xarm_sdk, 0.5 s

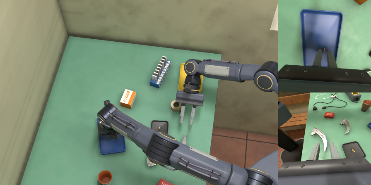R 467 211 95, -62 52 -59, 66 76 -2, 28. L 583 494 33, 6 -3 -100, -37 -93 0, 14. Camera -254 717 1807, 47 -20 -86, -47 -88 -5
right.set_servo_cartesian([466.7, 211.5, 95.1, -177.9, -53.9, 137.4])
right.set_gripper_position(219)
left.set_servo_cartesian([583.3, 494.2, 32.9, 179.9, -4.0, -21.8])
left.set_gripper_position(112)

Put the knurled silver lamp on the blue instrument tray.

left.set_servo_cartesian([549.2, 475.0, 80.4, 179.9, -4.0, -21.8])
left.set_gripper_position(348)
